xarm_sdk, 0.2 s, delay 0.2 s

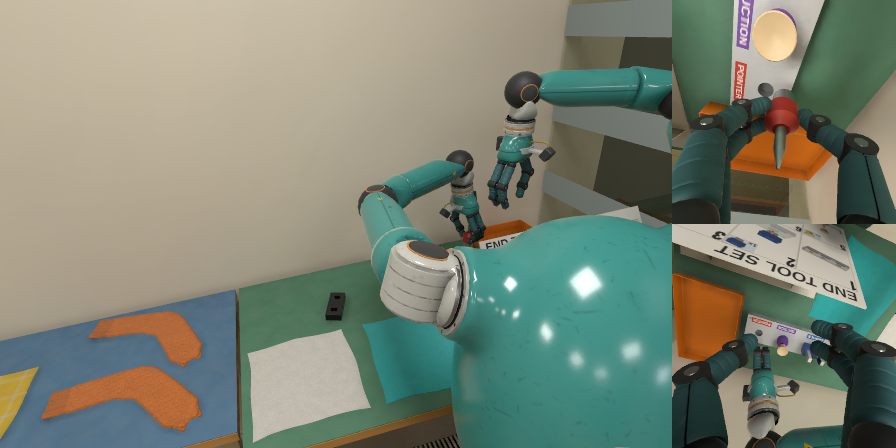R 374 -57 1134, 1 1 -100, -51 86 1, 52, tips 0 -35 145, 12 35 147, -12 34 146. L 559 -35 933, 6 -17 -98, 92 39 -1, 24, tips 0 21 145, 12 -20 147, -12 -22 147. Base. Camera -438 358 1535, 89 -1 -46, -7 -99 -10
right.set_servo_cartesian([373.7, -57.0, 1134.3, 179.6, 0.6, -149.0])
right.set_gripper_position(354)
right.move_thumb(0.0, -35.1, 145.1)
right.move_index(11.5, 34.5, 146.5)
right.move_middle(-11.5, 34.5, 146.5)
left.set_servo_cartesian([558.8, -34.5, 933.3, -179.4, 10.2, 113.2])
left.set_gripper_position(165)
left.move_thumb(0.0, 20.7, 145.2)
left.move_index(11.5, -19.9, 146.6)
left.move_middle(-11.5, -21.8, 146.7)
base.move(0.0, 0.0, 0.0)

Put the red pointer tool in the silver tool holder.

right.set_servo_cartesian([373.7, -57.0, 1134.2, 179.6, 0.6, -149.0])
right.set_gripper_position(357)
right.move_thumb(0.0, -35.4, 145.1)
right.move_index(11.5, 35.0, 146.6)
right.move_middle(-11.5, 34.0, 146.8)
left.set_servo_cartesian([539.7, -64.9, 897.5, -179.4, 10.2, 114.0])
left.set_gripper_position(66)
left.move_thumb(0.0, -1.1, 136.1)
left.move_index(11.5, -3.4, 140.5)
left.move_middle(-11.5, -5.3, 140.9)
base.move(0.0, -0.2, 0.0)
